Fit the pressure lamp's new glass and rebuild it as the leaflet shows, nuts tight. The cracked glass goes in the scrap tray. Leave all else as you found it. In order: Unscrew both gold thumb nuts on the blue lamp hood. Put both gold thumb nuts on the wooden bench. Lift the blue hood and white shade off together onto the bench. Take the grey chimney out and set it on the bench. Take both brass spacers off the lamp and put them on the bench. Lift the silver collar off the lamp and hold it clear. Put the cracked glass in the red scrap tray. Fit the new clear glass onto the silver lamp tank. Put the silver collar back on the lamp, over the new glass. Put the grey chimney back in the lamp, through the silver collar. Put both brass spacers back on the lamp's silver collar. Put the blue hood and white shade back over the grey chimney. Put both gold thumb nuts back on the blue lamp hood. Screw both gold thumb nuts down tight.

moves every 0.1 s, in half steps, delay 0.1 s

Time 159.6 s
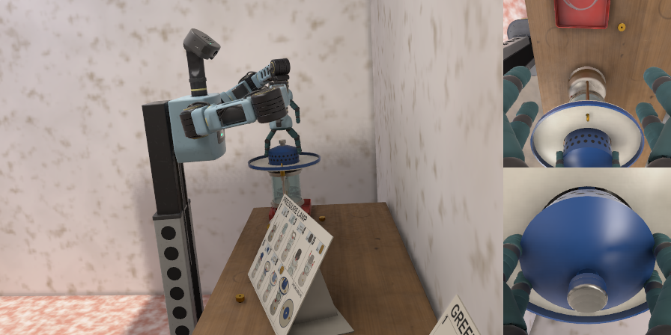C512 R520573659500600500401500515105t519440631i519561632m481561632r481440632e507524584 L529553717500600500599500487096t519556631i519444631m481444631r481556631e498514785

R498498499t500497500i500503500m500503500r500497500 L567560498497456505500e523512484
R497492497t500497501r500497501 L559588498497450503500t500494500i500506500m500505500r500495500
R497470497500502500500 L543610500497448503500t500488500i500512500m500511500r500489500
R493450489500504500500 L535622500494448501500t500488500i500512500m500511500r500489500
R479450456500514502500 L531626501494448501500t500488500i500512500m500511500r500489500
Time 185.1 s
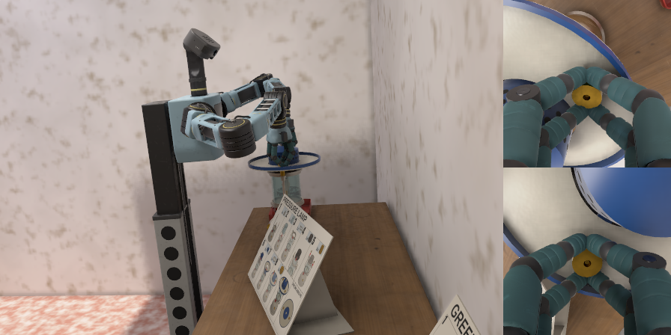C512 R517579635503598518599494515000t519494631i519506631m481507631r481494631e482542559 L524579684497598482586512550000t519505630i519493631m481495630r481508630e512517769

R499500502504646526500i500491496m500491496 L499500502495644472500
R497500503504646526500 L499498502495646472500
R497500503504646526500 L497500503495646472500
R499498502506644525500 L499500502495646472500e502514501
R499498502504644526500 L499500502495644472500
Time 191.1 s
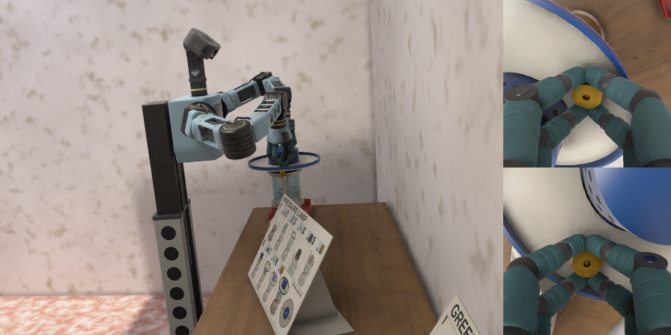C512 R517579635503598518596493526000t519493630i519506630m481506630r481494630e482543559 L524579684497598482580513559000t519504631i519492631m481495631r481507631e512515768

R497498503504646526500 L497500503495646472500t499494498r500491496
R499498502504644526500 L497500503495646472500
R499498502504644526500 L499500502495644472500
R499498502504646526500 L497500503495644472500e504518499
R497500503506646525500 L499500502495644472500
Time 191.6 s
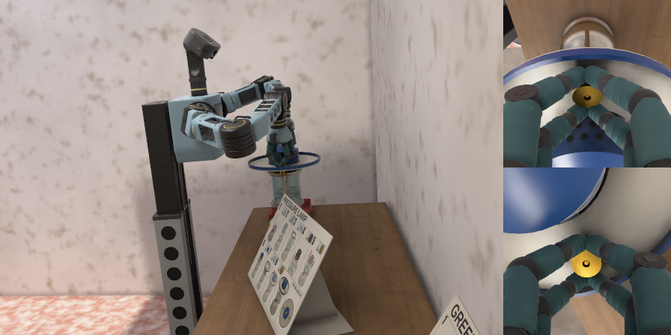C512 R517579635503598518571510430000t519493630i519505630m481507630r481494630e482542559 L524579684497598482592496460000t519504631i519492631m481497630r481506631e513519769

R499500502504646526500 L499500502495646472500
R499500502504646526500e500492498 L499500502495646472500
R499498502505646528500m500493497 L499500502496646474500e502512501
R499498502505646528500 L499498502496646474500
R499498502504644526500 L498498500496644474500
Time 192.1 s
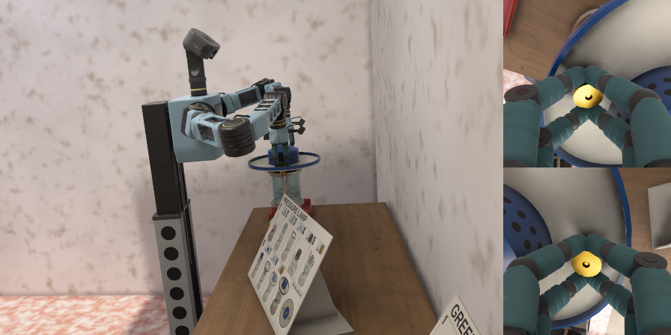C512 R517579635503598518473518406000t519493630i519505630m481506630r481495630e482541558 L524579684497598483510483402000t519504631i519492631m481498630r481505630e514522769

R498500500504644526500 L498498500495644472500
R498500500504644526500 L498500500495646472500
R498500500505646528500 L498500500495646472500e501512504
R498498500505646528500 L498500500496646474500
R498498500505646528500 L496498501496646474500i500507498
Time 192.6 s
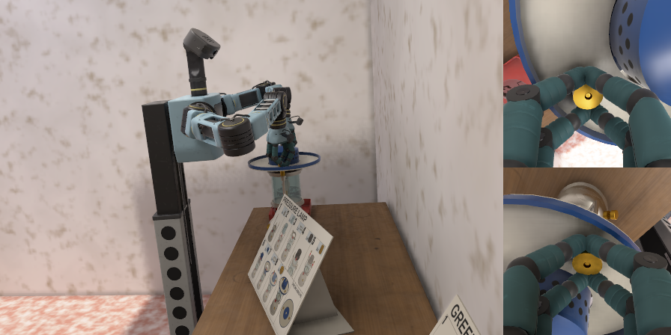C512 R517579635503598518403507477000t519493630i519505630m481505630r481496630e482541558 L524579684497598483418488443000t519502630i519494630m481499629r481506631e514525769

R498498500505646528500 L496500501496646474500
R498500500505646528500 L496500501493646473500t499497498i500508497r500493497e500510500
R496498501504646526500e500492498 L496500501493644473500m500504499r500494498
R497498503504644526500 L496500501496644474500
R497498503504644526500 L496502501496644474500t499496498i500510496m500505498r500493497
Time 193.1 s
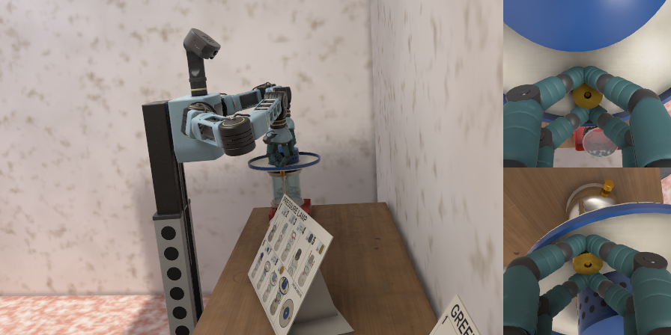C512 R517579635503598517440488579000t519493630i519505630m481505630r481496629e482540558 L524579684497598482414507551000t519503631i519492632m481499630r481506631e514527769

R498500500507644527500 L496502501496646474500i500510496
R498498500505620521500t500504499i500496498m500497499r500502499 L496500501497622478500t499498499i500508496m500503498r500494497
R499498502503578514500t500499500i500501499m500502500r500497500 L497500503497576486500t499505501i500501498m500497500r500500499
R497494503500510502500t500494500i500507500m500508501r500491502 L497496503500510498500t499512501i500495499m500490501r500507500
R497490503500442490500t500493500i500509500m500510501r500489502 L497492503500442510500t499513502i500492501m500487502r500509501e498488500
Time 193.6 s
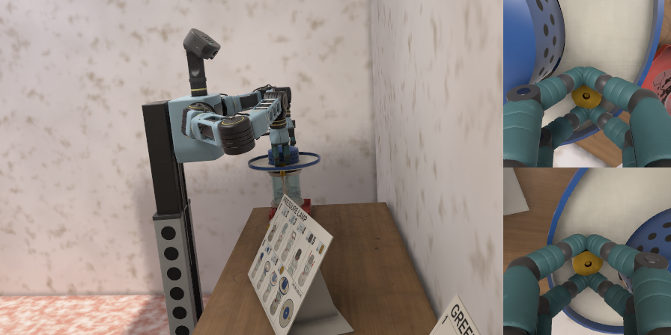C512 R517579635503598518498482598000t519491630i519507630m481507630r481495629e482540558 L524579684497598482461515591000t519505630i519493630m481496629r481506630e515530769

R499486502497392480500t499493500i500509501m500510501r500489502 L498488500503392520500t500512502i500492501m500487502r500510501e498478500
R498488500496366474500t499496501m500506501r500492501 L498486500504366524500i500493500m500490501
R498490500495356472500t500499501i500502501m500502501r500497501 L498490500504356526500t500502500i500497500m500496500r500502500
R498494500495356472500r500501500 L498494500504354526500t500499500i500499500m500500499
R498498500495354472500i500499500m500499500r500501500e500498500 L498498500504354526500i500501500m500502500
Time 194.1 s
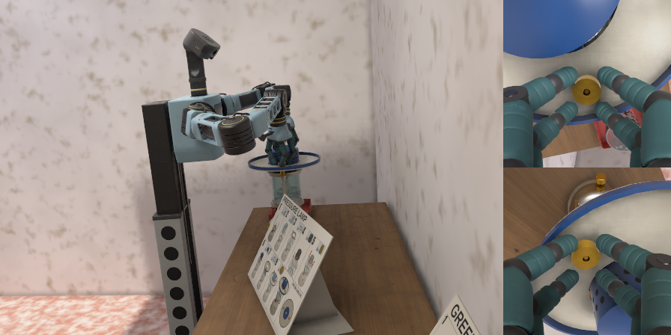C512 R517577635503598518421491560014t519485631i519516631m481516631r481484631e482540558 L524577684497598482404502527015t519516631i519484631m481484631r481515631e514526769

R498498500495356472500r500501500 L498498500504356526500
R496500501495354472500 L499498502504356526500
R496498501495356472500 L497498503502356526500e496486501
R498500500495354472500 L497500503502354526500
R498500500495356472500 L498500500504354526500
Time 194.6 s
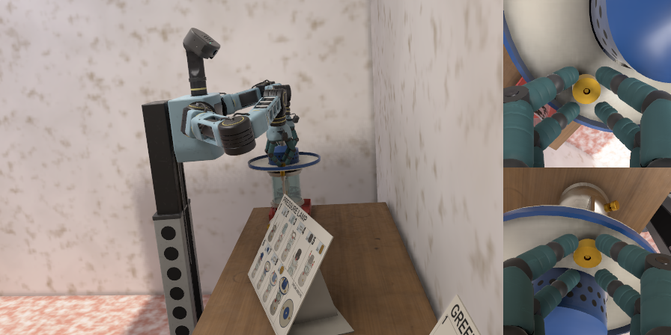C512 R517577635503598518408510462013t519485631i519515631m481515631r481485631e482541558 L524577684497598482429485431013t519515632i519485631m481485631r481515631e514523770

R498500500495356472500 L498500500504354526500e498484499
R498498500495356472500 L498498500505356528500
R498498500495354472500 L498498500504356526500
R497498503496354474500e502500501 L498498500504356526500e497482497
R497500503496354474500 L498498500504354526500
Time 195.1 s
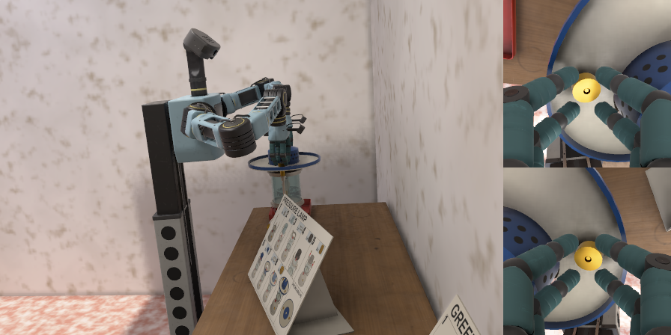C512 R517577635503598518489518402013t519485631i519515631m481515631r481485631e482542559 L524577684497598482526484405013t519515632i519485631m481485631r481515631e513520769

R499500502496356474500 L496498501504354526500
R498500500495356472500 L496500501504354526500e497482497
R498498500495356472500 L496500501505356528500
R498498500495354472500 L498500500505356528500
R498498500496354474500 L498498500502356526500e495478495
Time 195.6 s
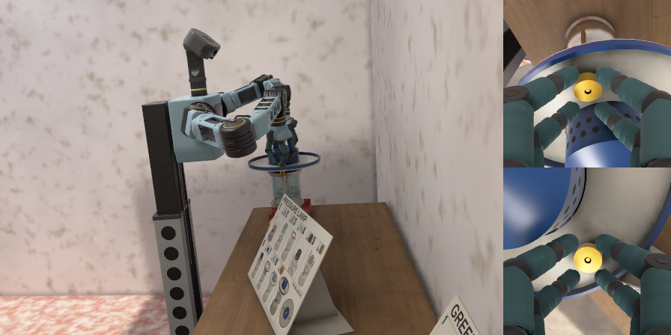C512 R517577635503598518581508442013t519485631i519515631m481515631r481485631e483542559 L524577684497598482597499475013t519515632i519485631m481485631r481515631e512517769

R498502500496354474500 L499502502504354526500
R498506500496354474500 L499504502504354526500
R496510501496356474500t500506500i500495500m500495500r500506500e498502499 L498508500505354528500t500494500i500505500m500505500r500495500
R496512501496356474500 L498512500503356528500
R498510500497380478500t500506500i500495500m500495500r500506500 L498510500503380522500t500494500i500505500m500505500r500495500
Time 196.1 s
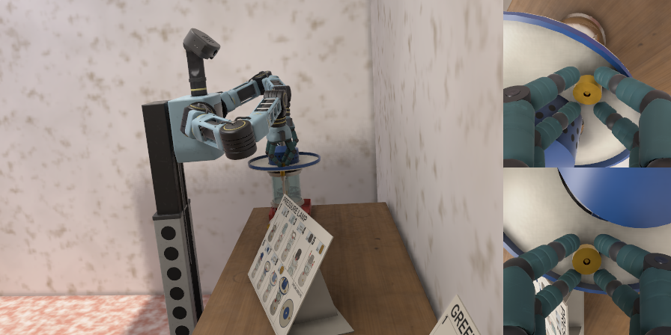C512 R517578635503598518586489550005t519490631i519511631m481511631r481490631e482543559 L524579684497598482561516578005t519510632i519489631m481489631r481511631e511513768

R499506502499424486500t500506500i500495500m500495500r500506500 L499508502501424514500t500494500i500505500m500505500r500495500
R499502502i500495500m500495500r500501500 Li500505500m500501500r500495500e497490497
Ri500495500m500500499 Li500505500r500499500
Rt500503498i500496498m500496498r500506497 Lt500496498i500504498m500505498r500496498
Rt500506497i500492496m500492496r500511496 Lt500494497i500508496m500510496r500492496
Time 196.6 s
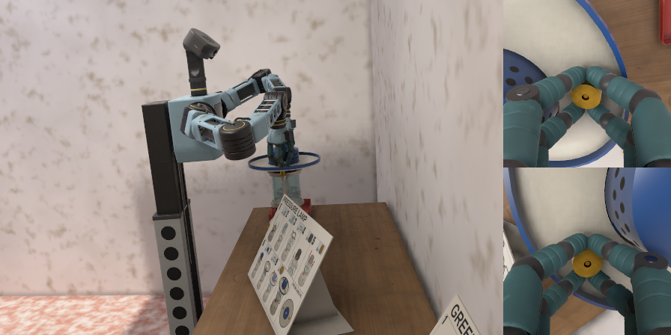C512 R517579635503598518572485568000t519494632i519508632m481508631r481491631e482544559 L524579684497598482540518590000t519506632i519492632m481491631r481508631e511511768

R499500502500506500500 L498500500500508498500
R499498502502546508500m500492497r500509496 L496498501500546490500t500493497i500509496m500509497r500492497
R499498502502590516500t499506497 L496498501498590482500
R499498502504626524500 L496498501496626476500
R499498502504640526500 L497498503496640474500m500507497
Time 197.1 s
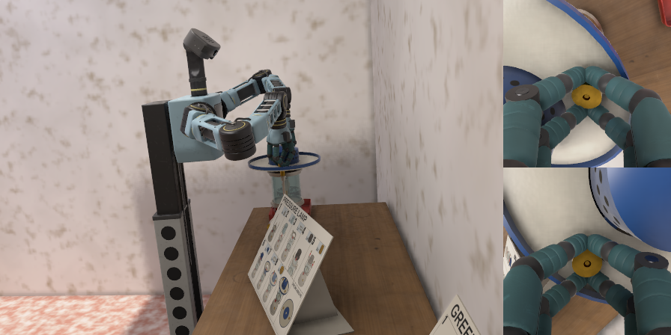C512 R517579635503598518593491535000t519496630i519505630m481507630r481494631e482544559 L524579684497598482573514567000t519504631i519493631m481495631r481507631e511513768

R496498501504644526500 L497500503496644474500
R496498501504644526500e500492498 L497500503495644472500e505518503
R496498501504646526500 L497500503495646472500
R499498502504646526500 L497500503495646472500
R497498503504646526500 L497498503495646472500
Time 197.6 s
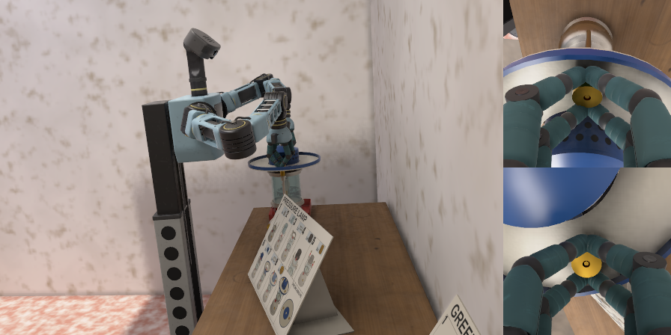C512 R517579635503598518578509437000t519496630i519504630m481507630r481494630e482543559 L524579684497598482595498470000t519504631i519493631m481495631r481507631e513517769

R499498502504646526500 L499500502495644472500
R499498502504646526500 L499500502495644472500e502514501
R499498502504646526500 L499500502495646472500r500493497
R499498502504644526500 L499498502495646472500
R499498502505644528500e500492498 L499498502496646474500
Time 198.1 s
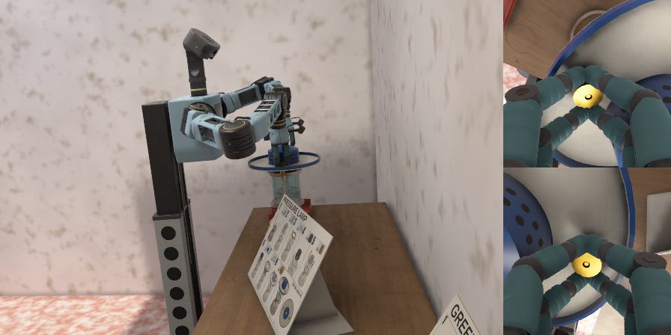C512 R517579635503598518483518403000t519497630i519504629m481507631r481495630e482543559 L524579684497598482521483404000t519504631i519492631m481497629r481505630e513521769

R499500502505644528500 L499500502496644474500
R498500500505646528500 L498500500496644474500
R496498501504646526500 L498500500495644472500
R496498501504646526500 L498498500495646472500e501512504
R498498500504646526500 L496500501495646472500
